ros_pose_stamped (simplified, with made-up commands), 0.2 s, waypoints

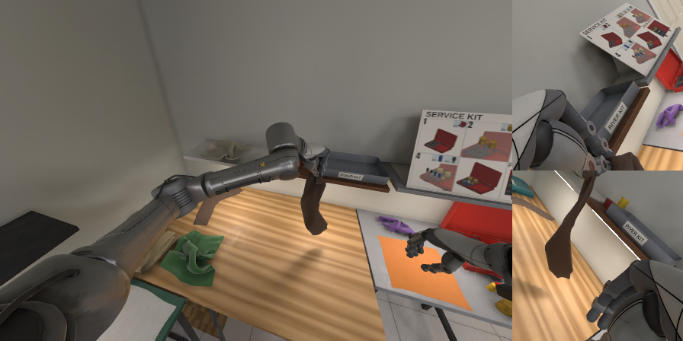R 509 -348 292, 12 7 -99, 87 48 14, 20, tips 16 32 134, 25 68 135, 6 69 136, -11 70 131. L 680 -61 423, 25 -23 -94, -70 63 -34, 0, tips 17 -43 134, 26 -53 136, 6 -53 136, -11 -52 132. Base. Head 15 33. Camera 142 21 758, 81 22 -55, 26 -97 0
right_pose: {position: {x: 0.5094, y: -0.3479, z: 0.2923}, orientation: {x: 0.506, y: 0.860, z: 0.060, w: 0.036}}
right_gripper: {position: 0.0201}
right_thumb: {thumb_x: 0.0156, thumb_y: 0.0324, thumb_z: 0.1344}
right_index: {index_x: 0.0245, index_y: 0.0682, index_z: 0.1348}
right_middle: {middle_x: 0.0064, middle_y: 0.0692, middle_z: 0.1355}
right_ring: {ring_x: -0.0114, ring_y: 0.0697, ring_z: 0.1310}
left_pose: {position: {x: 0.6798, y: -0.0613, z: 0.4232}, orientation: {x: -0.400, y: 0.900, z: -0.157, w: 0.071}}
left_gripper: {position: 0.0000}
left_thumb: {thumb_x: 0.0172, thumb_y: -0.0426, thumb_z: 0.1343}
left_index: {index_x: 0.0258, index_y: -0.0534, index_z: 0.1355}
left_middle: {middle_x: 0.0059, middle_y: -0.0526, middle_z: 0.1363}
left_ring: {ring_x: -0.0111, ring_y: -0.0517, ring_z: 0.1317}
base: {forward: 0.0000, left: 0.0000, turn_left: 0.000}
head: {pan: 0.261, tilt: 0.575}

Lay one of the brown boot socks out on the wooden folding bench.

right_pose: {position: {x: 0.5013, y: -0.3668, z: 0.2632}, orientation: {x: 0.501, y: 0.864, z: 0.048, w: 0.025}}
right_gripper: {position: 0.0200}
right_thumb: {thumb_x: 0.0154, thumb_y: 0.0320, thumb_z: 0.1346}
right_middle: {middle_x: 0.0061, middle_y: 0.0700, middle_z: 0.1353}
left_pose: {position: {x: 0.6792, y: -0.0974, z: 0.4172}, orientation: {x: -0.376, y: 0.910, z: -0.158, w: 0.066}}
left_thumb: {thumb_x: 0.0237, thumb_y: -0.0858, thumb_z: 0.1090}
left_index: {index_x: 0.0177, index_y: -0.0279, index_z: 0.1220}
left_middle: {middle_x: 0.0048, middle_y: -0.0384, middle_z: 0.1281}
left_ring: {ring_x: -0.0111, ring_y: -0.0516, ring_z: 0.1317}
base: {forward: 0.0000, left: -0.0001, turn_left: -0.001}
